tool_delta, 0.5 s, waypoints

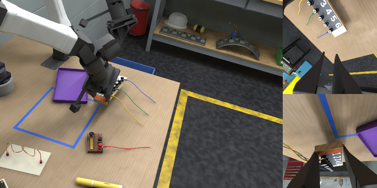R -29 604 731, 29 83 47, -93 13 35, 49. L -4 484 895, 45 85 -26, -23 39 89, 22. Camera 654, 11 60 79, 98 -18 0

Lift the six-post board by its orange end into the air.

R471488452519498471490 L499477504486495555500
